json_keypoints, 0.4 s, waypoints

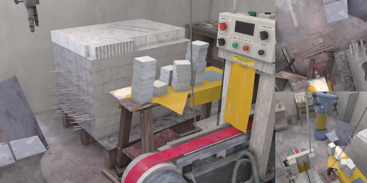R 727 94 1315, 0 0 -100, 0 100 0, 152, tips 0 -92 177, 15 90 178, -15 90 178. Base. Camera 893 -1819 1655, 22 90 -39, 97 -24 -1
{"arm": {"points": [727.7, 94.4, 1434.9, 727.4, 8.2, 1314.9, 727.5, 180.5, 1314.8], "thumb": [0.0, -91.8, 176.7], "index": [15.2, 90.2, 178.2], "middle": [-15.2, 90.2, 178.2]}, "base": [0.0, 0.0, 0.000]}

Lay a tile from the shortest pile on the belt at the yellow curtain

{"arm": {"points": [726.7, 94.4, 1435.3, 726.6, 8.4, 1315.3, 726.6, 180.7, 1315.4]}, "base": [28.5, -83.0, 0.000]}
